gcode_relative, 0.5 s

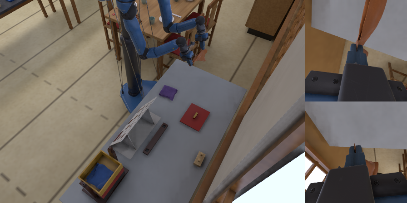R 512 -40 303, 38 19 -91, -93 8 -37, 2. L 513 172 303, 38 -19 -91, -93 -8 -37, 2. Base. Camera 947 -1230 1531, -32 48 -82, 83 55 0

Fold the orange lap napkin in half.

T1 G91 G1 X0.0 Y0.0 Z0.0 A0.0 B0.0 C0.0 S1.3
T2 G91 G1 X-0.8 Y3.5 Z1.5 A0.3 B0.0 C-0.1 S5.7
